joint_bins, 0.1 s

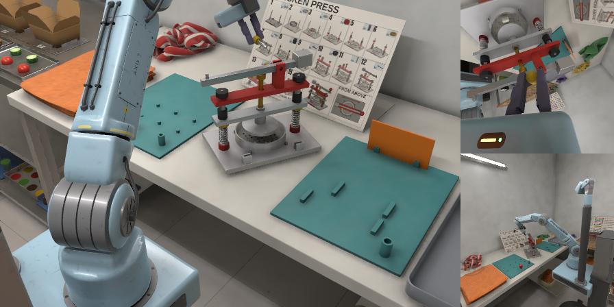R joints -29 44 -20 60 -45 99 102, 660 116 1114, 4 -47 -88, 89 -38 25, 16. Torso joints 533. Base. Camera -245 -541 1580, 62 52 -59, 63 -78 -2

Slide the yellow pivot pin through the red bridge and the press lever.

129 135 124 115 122 144 122 0 128 128 128 128
